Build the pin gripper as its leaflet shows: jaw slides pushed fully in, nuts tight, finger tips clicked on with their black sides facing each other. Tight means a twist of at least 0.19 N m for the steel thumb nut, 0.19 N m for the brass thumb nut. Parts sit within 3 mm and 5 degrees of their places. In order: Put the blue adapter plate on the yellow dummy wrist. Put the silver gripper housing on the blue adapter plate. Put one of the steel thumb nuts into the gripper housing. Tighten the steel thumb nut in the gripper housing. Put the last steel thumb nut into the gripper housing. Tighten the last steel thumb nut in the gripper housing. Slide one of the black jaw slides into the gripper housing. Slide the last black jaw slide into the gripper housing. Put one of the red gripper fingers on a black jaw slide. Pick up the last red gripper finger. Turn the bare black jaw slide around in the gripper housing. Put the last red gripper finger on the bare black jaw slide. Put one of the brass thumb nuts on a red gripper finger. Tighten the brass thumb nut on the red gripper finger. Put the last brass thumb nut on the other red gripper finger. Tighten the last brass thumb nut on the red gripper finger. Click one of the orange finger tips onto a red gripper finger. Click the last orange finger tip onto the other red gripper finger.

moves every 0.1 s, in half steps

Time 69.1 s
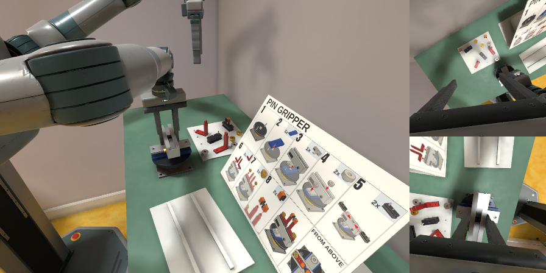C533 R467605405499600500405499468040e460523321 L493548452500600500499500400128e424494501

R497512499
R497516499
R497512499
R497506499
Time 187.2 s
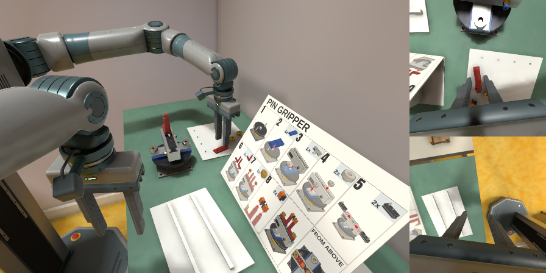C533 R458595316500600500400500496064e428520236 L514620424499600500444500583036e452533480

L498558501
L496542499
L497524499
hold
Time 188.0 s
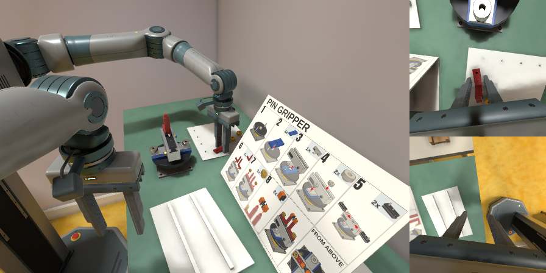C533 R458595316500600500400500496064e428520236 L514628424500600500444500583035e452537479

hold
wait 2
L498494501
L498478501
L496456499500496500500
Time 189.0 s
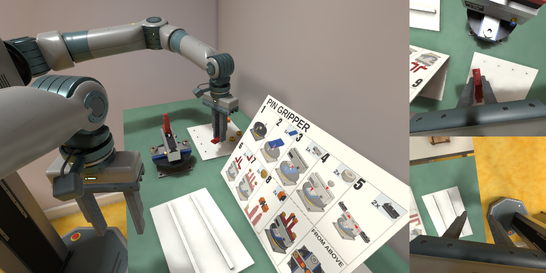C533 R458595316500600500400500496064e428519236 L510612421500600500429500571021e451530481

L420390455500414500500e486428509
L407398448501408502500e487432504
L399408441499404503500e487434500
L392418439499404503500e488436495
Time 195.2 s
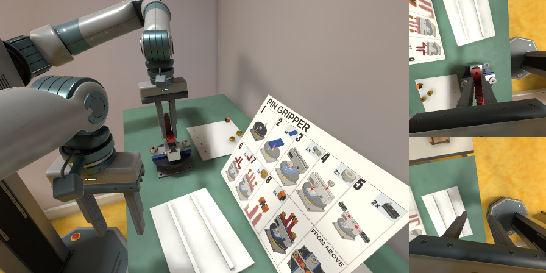C533 R458596316500600500400500496064e428520236 L470594397499600500405499467021e448509478

L497502503
L499506503
L498508501
hold
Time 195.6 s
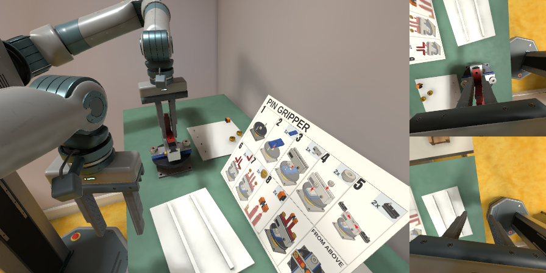C533 R458595316500600500400500496064e428519236 L470594397500600500405500467021e448509478

hold
L498502501e500498500
L499498503
L499496503
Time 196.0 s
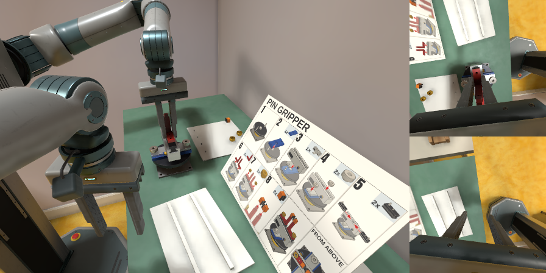C533 R458595316500600500400500496064e428520236 L470594397499600500405500467021e448508477

L499496504
L499500504
L499502503
L498506501
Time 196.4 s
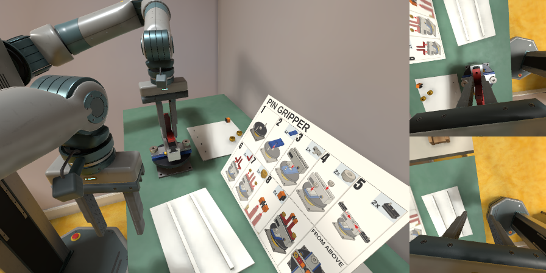C533 R458595316500600500400500496064e428519236 L470594398500600500405500467021e448508478

L498508501
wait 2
L498502501
L498498501
L500496500
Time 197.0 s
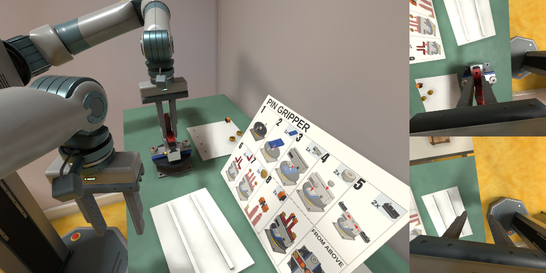C533 R458595316500600500400500496064e428520236 L470594398499600500405500467021e448508478

L501496497
L501500497
L499502498
L498506501
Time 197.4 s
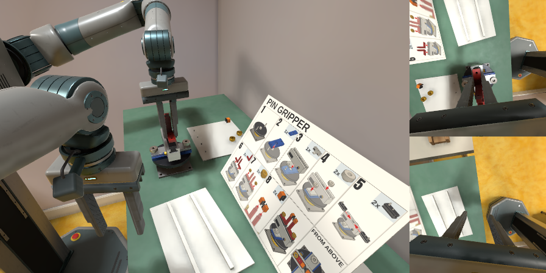C533 R458595316500600500400500496064e428519236 L471594397499600500405499467021e448508477

L498508501
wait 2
L498502501
L498498501
L494496500
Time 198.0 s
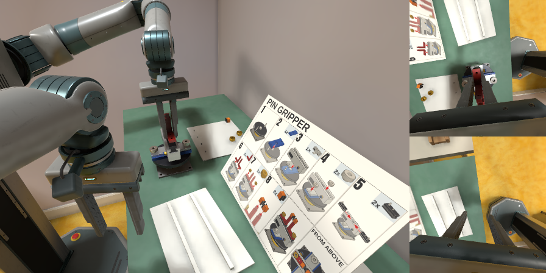C533 R458595316500600500400500496064e428520236 L471594397499600500405500467021e448508477

L489496499
L489500499
L492502501
L496506501
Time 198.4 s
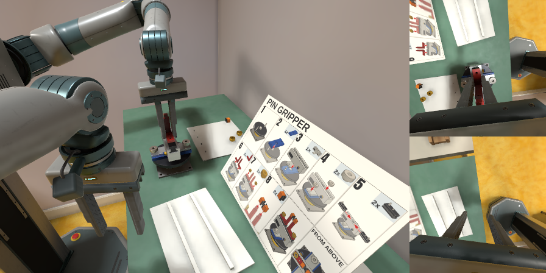C533 R458595316500600500400500496064e428519236 L470594397500600500405500467021e448508478

L498508501
hold
hold
L498502501
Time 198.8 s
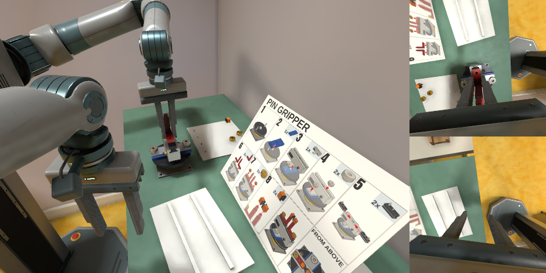C533 R458595316500600500400500496064e428519236 L470594397500600501405500467021e448508477

L498498501
L500496500
L499496498
L499500498
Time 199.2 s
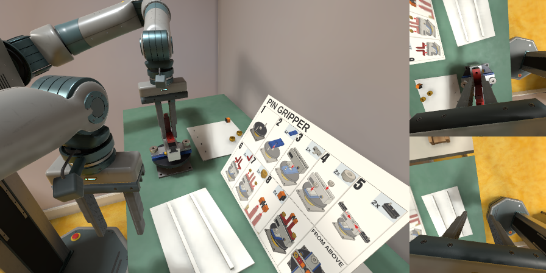C533 R458595316500600500400500496064e428520236 L470594397499600500405499467021e448508477

L499502498
L498506501
L498508501
hold
hold
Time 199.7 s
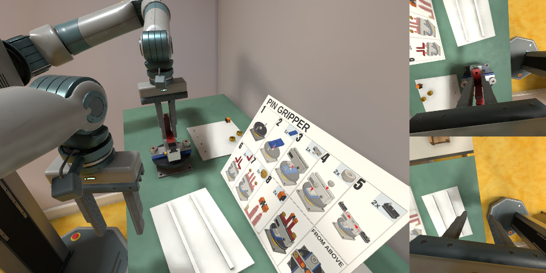C533 R458595316500600500400500496064e428519236 L470594397500600501405500467021e449509477

hold
L498502501
L499498503
L497496505
L496496508
L494500508
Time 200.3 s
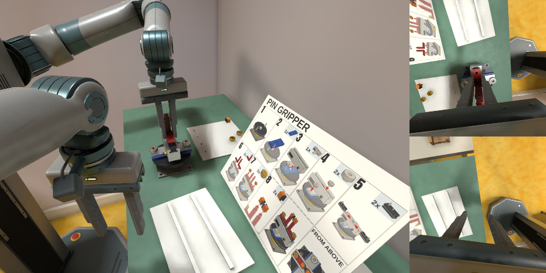C533 R458596316500600500400500496064e428520236 L470594397499600500405499467021e448509478

L496502506
L497506503e501500497
L499508503
hold
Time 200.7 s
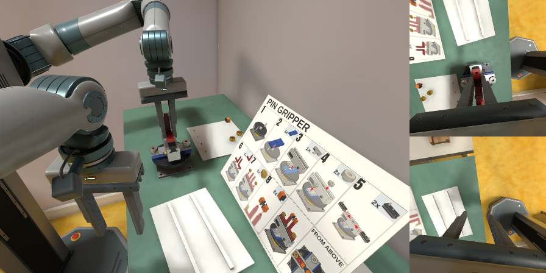C533 R458595316500600500400500496064e428519236 L470594398500600500405500467021e448508478

hold
hold
L499502503
L498498501
L501496497
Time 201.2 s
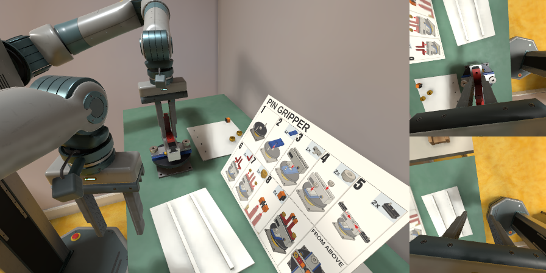C533 R458596316500600500400500496064e428520236 L470594398499600500405499467021e448508478

L504496494
L504500494
L501502496
L499506498
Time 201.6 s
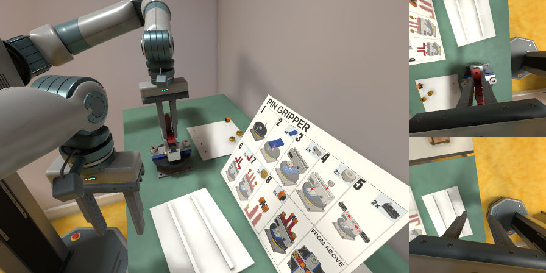C533 R458595316500600500400500496064e428519236 L470594397499600500405500467021e448508477

L498508501499500498500
L498508501
hold
hold
hold
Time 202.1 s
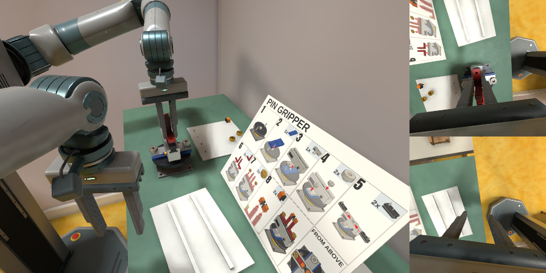C533 R458595316500600500400500496064e428520236 L470594397500600501405500467021e449508477

L498502501
L498496501
L496496506
L495496510
L494498513
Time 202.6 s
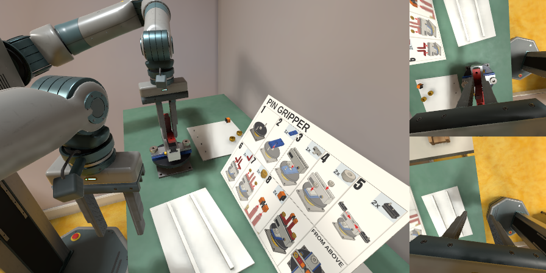C533 R458596316500600500400500496064e428520236 L470594397500600500405500467021e448508478

L496502508
L497506505
L498508501
hold
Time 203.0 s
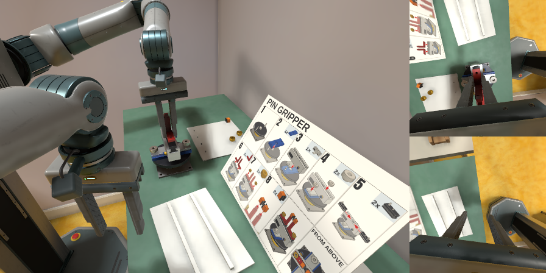C533 R458595316500600500400500496064e428519236 L470594398500600500405500467021e448508478

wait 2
L498502501
L498498501
L501496497
L504496494
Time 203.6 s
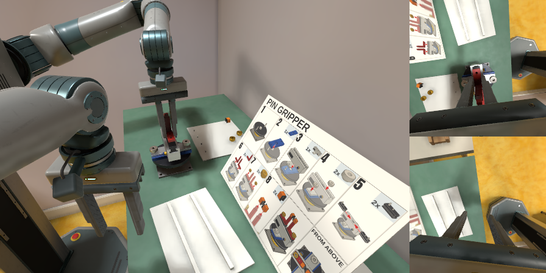C533 R458596316500600500400500496064e428520236 L470594398500600500405500467021e448508478

L504500494
L501502496
L499506498
L498508501
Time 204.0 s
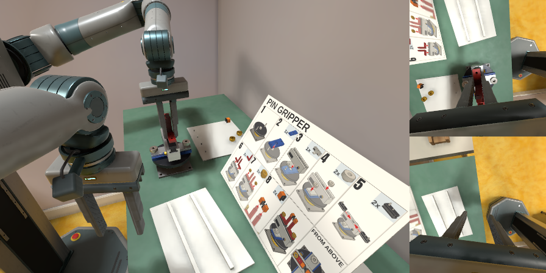C533 R458595316500600500400500496064e428519236 L471594397500600500405500467021e448508477

L498508501
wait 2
L498502501
L498498501
L497496505
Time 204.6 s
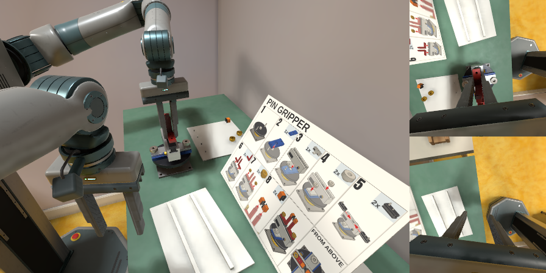C533 R458596316500600500400500496064e428520236 L471594397500600500405500467021e449509477

L496496508
L496498508
L496502506
L497506503
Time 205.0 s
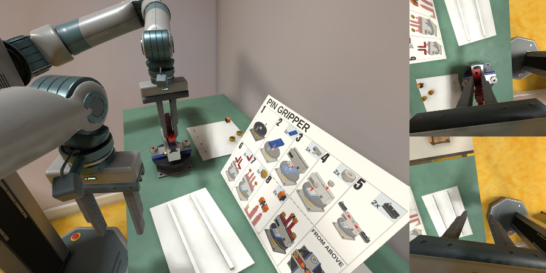C533 R458595316500600500400500496064e428519236 L471594398500600500405500467021e448509478

L496508501
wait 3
L496502501
L498498501
L498496501
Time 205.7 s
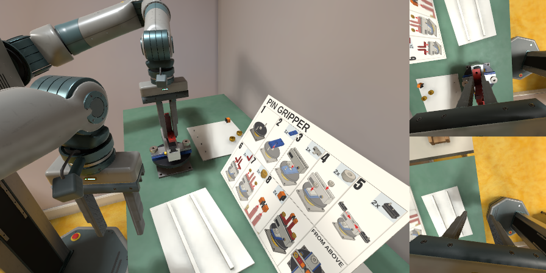C533 R458596316500600500400500496064e428520236 L471594398500600500405500467021e448509478

L499496498e501496496
L499500498e502496493
L499502498
L500506500
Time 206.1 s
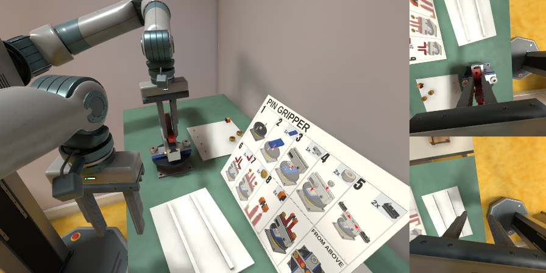C533 R458595316500600500400500496064e428520236 L471594398500600500405500467021e448508478

L498508501
hold
hold
R498500501500500500474 L498496501
L498480501
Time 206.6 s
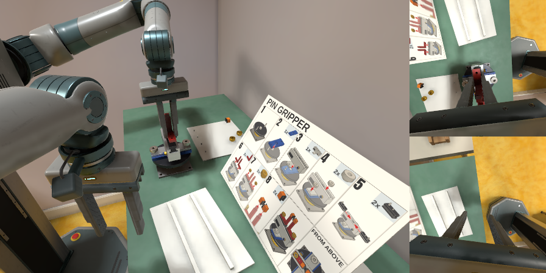C533 R458595316500600500400500496062e428520236 L471594398500600500405500467021e448508477

R498498501 L498452501
R499494503 L498424501
R500484513 L496410501
R501476529500498500500 L495410504e484458501
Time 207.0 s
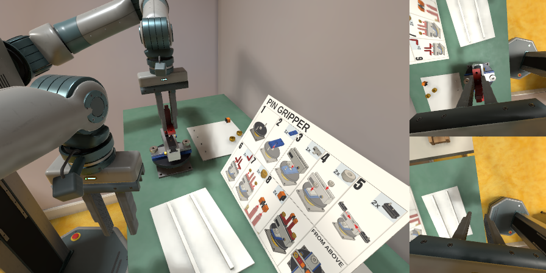C533 R458595316500600500400500496038e428519236 L471585398500600500405500467021e446504478

R508470556500496500500 L493422517e478462511
R513468584498494501500e557468572 L488436535e473470528
R517470610498490501500e571468597 L477452566e462484557
R519472629500486500500e578470611 L468466597e446496585
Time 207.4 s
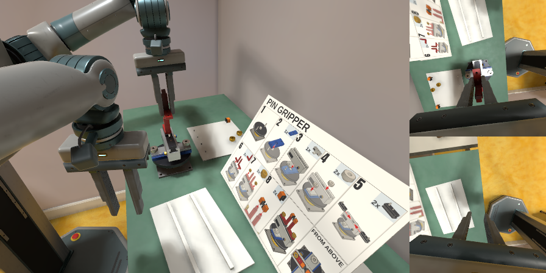C533 R460591326500600500400500493038e436515246 L470574401500600500405500467021e442498482

R519478637500484500500e578478622 L459478621e434508606
R519482641500484500500e575484627 L453488633e422520616
R519488643499484498500e568490631 L450498638e416530618
R519490643501484497500e562494633 L451508640e409538614
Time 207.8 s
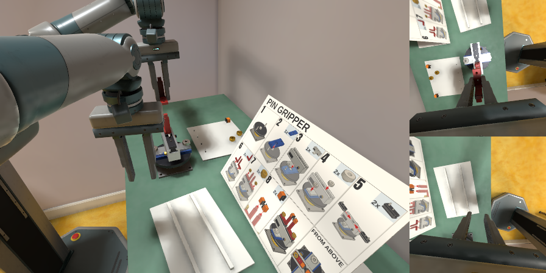C533 R463588348499600499401499485038e447511265 L463572421501600499405500467021e430500500

R521492642502484499500e554498634 L450516638e405544609
R521494641502482499500e548500636 L453522633e403550601
R520498639502482499500 L455528620e409552589
R521502636501484497500 L461532605
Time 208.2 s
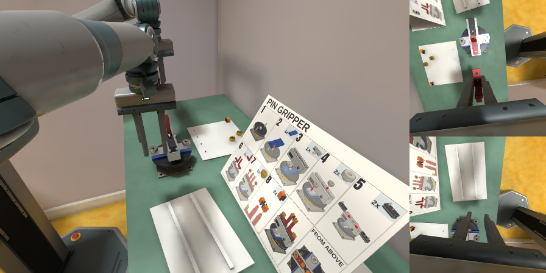C533 R466587370499600499403499476038e455511286 L456575442500600499405500467021e414508516

R520504626501486497500 L468536582
R518506612502488499500 L476540561
R514508594 L483536539
R510512577502494499500 L490530522
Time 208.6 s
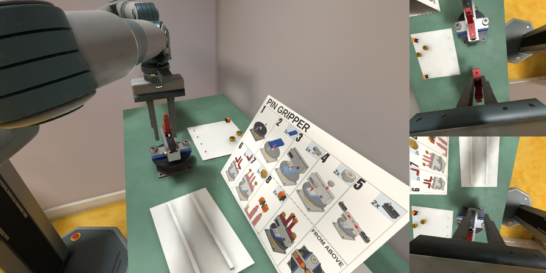C533 R469588388499600499405499469038e458513305 L452581453500600499405500467021e405514524

R508514556 L494518508
R504514539
R500510521
R499506509
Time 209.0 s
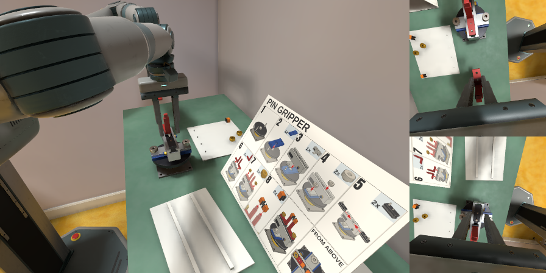C533 R470590396499600499405499468038e459515312 L452584455500600500405500467021e404516525

hold
hold
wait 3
R499498496
R498498494 L499496496
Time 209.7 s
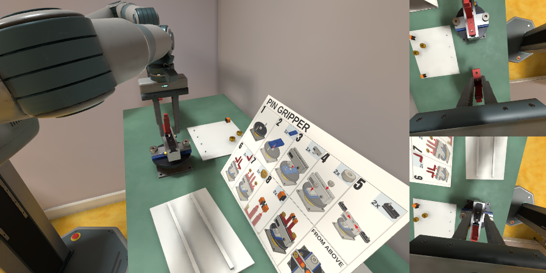C533 R470591397500600500405499468038e459515313 L451584455500600500405500467021e404516525

hold
hold
hold
hold
R497512499
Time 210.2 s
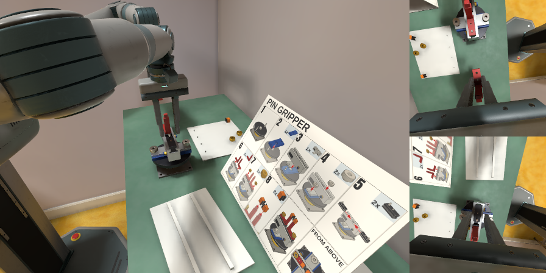C533 R471591396500600500405499468038e459515312 L452584454500600500405500467021e404516525

R496526499 L497498497
R496540499
R497542499
R497538497
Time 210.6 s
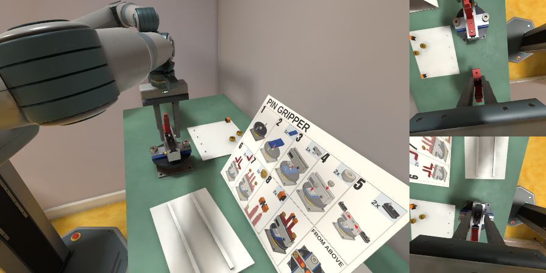C533 R470596396499600500405499468038e460518313 L452584454500600500405500467021e404516525

R497530497
hold
hold
hold
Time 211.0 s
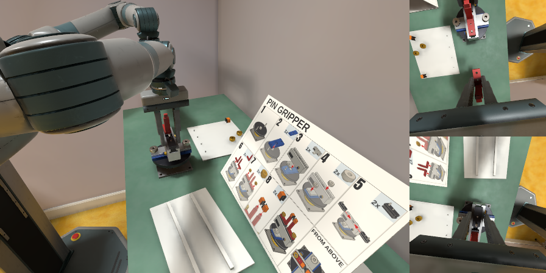C533 R470600396499600500405499468038e460520313 L452584454500600500405500467021e404516525

hold
R499498498500500500462
hold
hold
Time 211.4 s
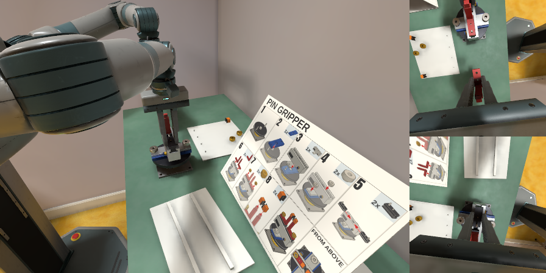C533 R470600396499600500405499468024e460520313 L452584454500600500405500467021e404516525

hold
R499498496
R502498487
R504498473
R510498459
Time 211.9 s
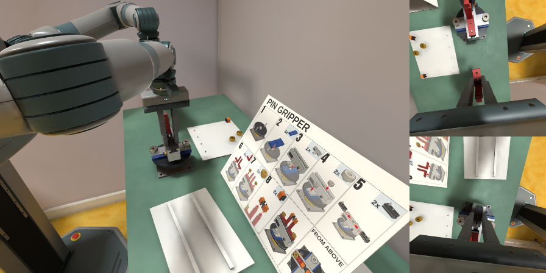C533 R471600395499600500405499468024e460520311 L452584454500600500405500467021e404516525

R514498447
R517498437
R517498436e495496447
R517498436
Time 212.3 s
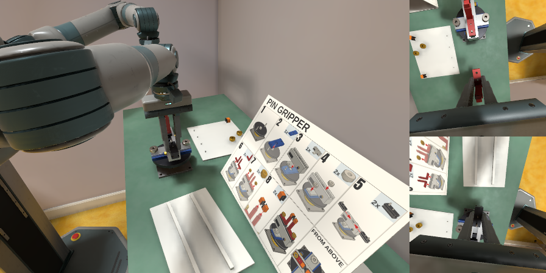C533 R474600387499600500405499468024e460520303 L452584454500600500405500467021e404516525

R518498439
R514498447
R511498456499504498500
R507498470499514498500
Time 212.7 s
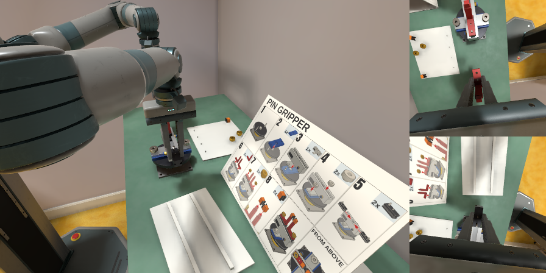C533 R476600379499600500405499468024e459520296 L452584454500600500405500467021e404516525

R503496484500530500500
R500496494500554500500
R497496497500578500500
R497496499500604500500
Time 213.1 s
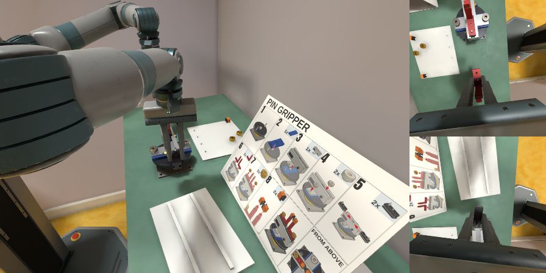C533 R477600377500600500400500491024e458519295 L452584454500600500405500467021e404516525

R497496499500622500500e497482505
R497496499500636500500
R499496498500644500500
R497496499500646500500
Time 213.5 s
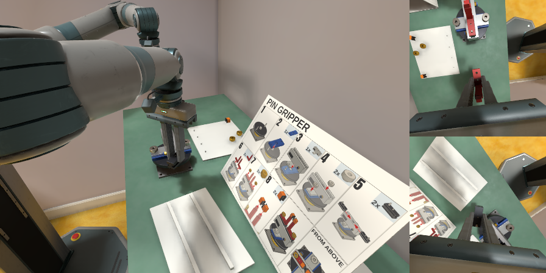C533 R477600377499600500417500556024e458516295 L452584454500600500405500467021e404516525

R497498499500648500500
R497498499500648500500e495472510
R497496499500650500500
R498496501500650500500
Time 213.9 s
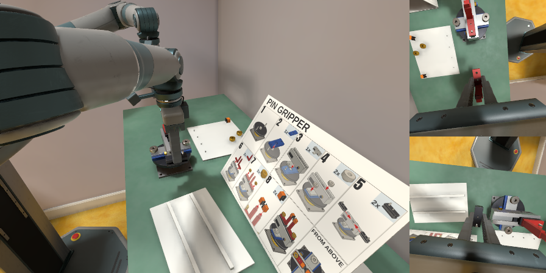C533 R477600377499600500482500598024e457512296 L452584454500600500405500467021e404516525

R496496501500648500500
R497496503500646500500
R496496506500642500500
R496496506500630500500
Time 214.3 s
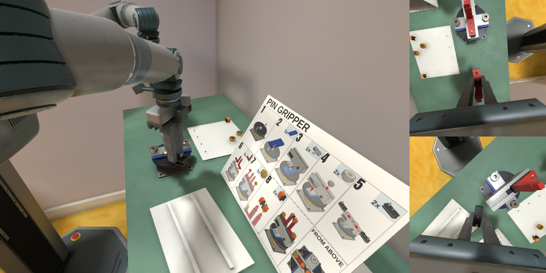C533 R477600378500600501557500582024e456508298 L452584454500600500405500467021e404516525

R495494504500614500500
R496496501500592500500
R497496499500568500500
R497496499500542500500
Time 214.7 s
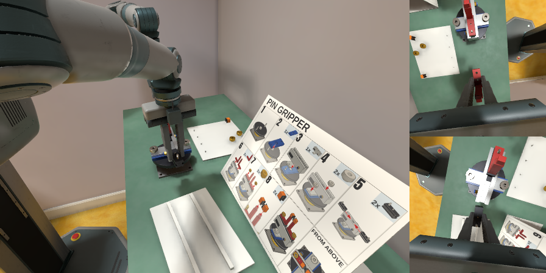C533 R476600378500600500591500541024e456504300 L452584454500600500405500467021e404516525

R497496499500522500500
R497496499
hold
hold
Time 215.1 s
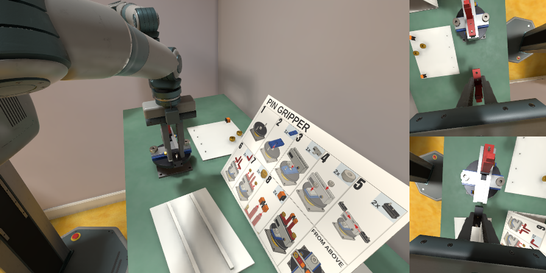C533 R477600378500600500595500532024e455504300 L452584454500600500405500467021e404516525

hold
R497496503
R494496508
R492496513
R492496513
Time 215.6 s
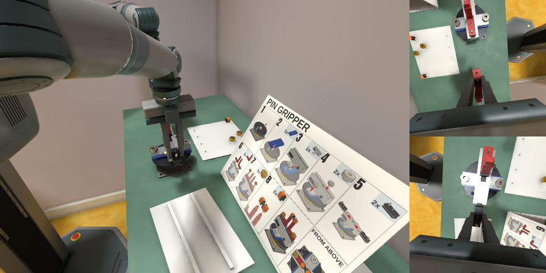C533 R476600380500600500595500532024e455504301 L452584454500600500405500467021e404516525

R492496515
R492496513
hold
R496496506
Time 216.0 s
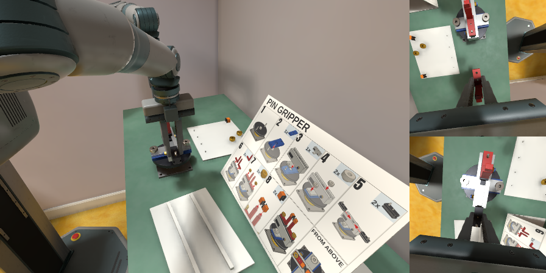C533 R475600382500600500595500532024e456504303 L452584454500600500405500467021e404516525

hold
hold
R497496499
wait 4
R497494499
hold
hold
R492494513
